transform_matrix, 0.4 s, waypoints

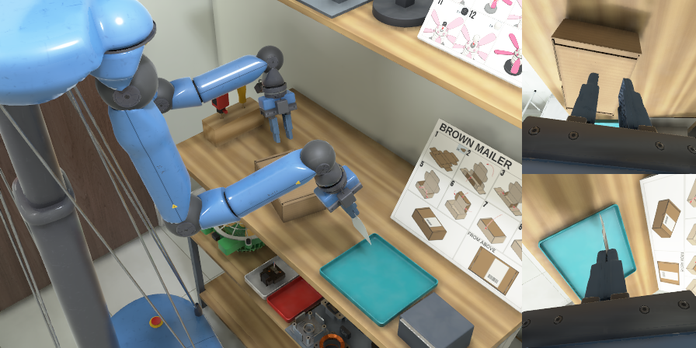R 516 -332 183, 42 -1 -91, 91 1 42, 0. L 545 62 134, -3 -34 -94, 99 -10 0, 28. Base. Camera -145 -1256 1282, 32 69 -65, 89 -46 -5
right matrix: -0.004 0.907 0.422 0.516 1.000 0.008 -0.006 -0.332 -0.009 0.422 -0.907 0.183; gripper: 0.000
left matrix: 0.096 0.995 -0.035 0.545 0.936 -0.102 -0.338 0.062 -0.340 0.000 -0.941 0.134; gripper: 0.028
base: 0.000 0.000 0.000

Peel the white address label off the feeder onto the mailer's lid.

right matrix: 0.045 0.834 0.550 0.507 0.999 -0.034 -0.029 -0.215 -0.005 0.551 -0.834 0.183
left matrix: 0.096 0.995 -0.034 0.545 0.935 -0.102 -0.338 0.062 -0.340 0.000 -0.940 0.134
